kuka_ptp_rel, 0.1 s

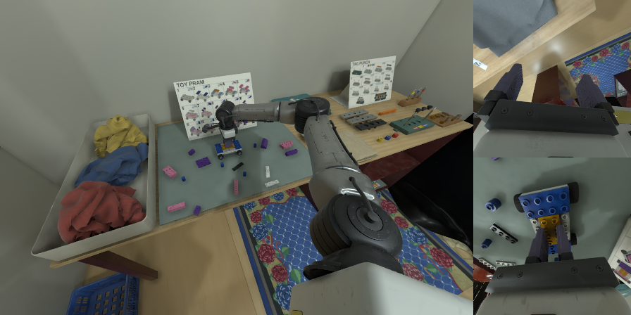R joints 92 82 -103 86 -89 79 -35, 446 -610 68, 0 0 -100, 63 -77 0, 18. L joints 2 114 10 116 117 -90 28, 366 446 307, 0 0 -100, 0 -100 0, 94. Torso joints 229. Head -69 47. Camera 189 -74 598, 25 -63 -73, -93 -36 0

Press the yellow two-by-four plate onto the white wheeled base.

R: GRIP(11.1)
